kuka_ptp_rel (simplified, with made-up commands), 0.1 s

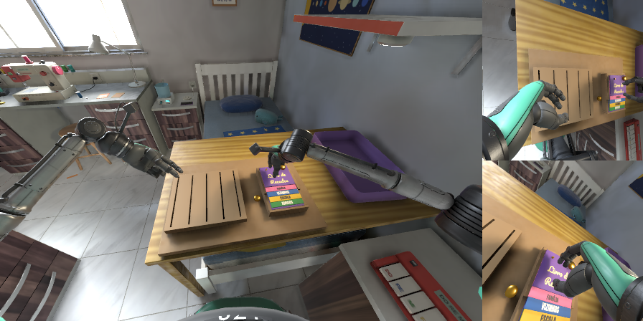R joints 59 47 -69 110 35 -76 63, 513 -137 122, 0 0 -100, 100 -2 0, 33, tips 15 23 124, 24 70 125, 7 70 125, -10 39 64, -22 39 59. L joints 31 50 -20 99 88 -87 67, 451 193 188, -38 -81 -45, -67 -9 73, 21, tips 11 -37 124, 21 -80 125, 4 -67 125, -10 -40 66, -22 -39 59. Torso joints 335. Base. Head -2 41. Camera 103 -2 557, 73 -2 -69, -3 -100 0

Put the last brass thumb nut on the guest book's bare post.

R: PTP_REL {A1 0.68, A2 0.64, A3 -1.33, A4 1.44, A5 1.78, A6 2.34, A7 -3.50}
R: GRIP(32.2)
L: PTP_REL {A1 0.02, A2 -0.02, A3 -0.02, A4 -0.07, A5 -0.01, A6 -0.01, A7 -0.04}
